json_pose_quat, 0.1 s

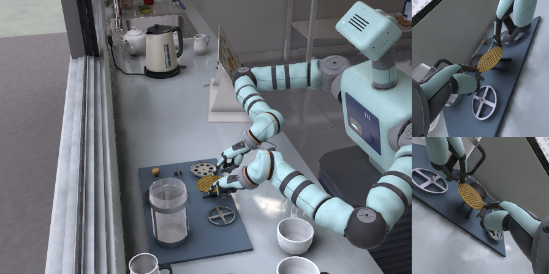R 528 -66 51, 13 2 -99, 98 -17 13, 0, tips 28 66 79, 24 92 102, 4 34 54. L 577 56 50, 9 -10 -99, -84 53 -13, 0, tips 28 -66 79, 24 -92 102, 5 -34 54. Base. Camera 866 1032 889, -20 -83 -52, -97 25 -2
{"right": {"position": [0.528, -0.066, 0.051], "rotation": [0.037, 0.764, 0.642, 0.056], "gripper": 0.000, "thumb": [0.028, 0.066, 0.079], "index": [0.024, 0.092, 0.102], "middle": [0.004, 0.034, 0.054]}, "left": {"position": [0.577, 0.056, 0.050], "rotation": [0.014, -0.481, 0.874, -0.066], "gripper": 0.000, "thumb": [0.028, -0.066, 0.079], "index": [0.024, -0.092, 0.102], "middle": [0.005, -0.034, 0.054]}, "base": [0.000, 0.000, 0.000]}

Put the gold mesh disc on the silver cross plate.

{"right": {"position": [0.536, -0.047, 0.054], "rotation": [0.037, 0.735, 0.674, 0.060], "index": [0.027, 0.093, 0.101]}, "left": {"position": [0.575, 0.076, 0.053], "rotation": [0.016, -0.511, 0.857, -0.066], "thumb": [0.028, -0.067, 0.078], "index": [0.027, -0.093, 0.101], "middle": [0.005, -0.033, 0.054]}}
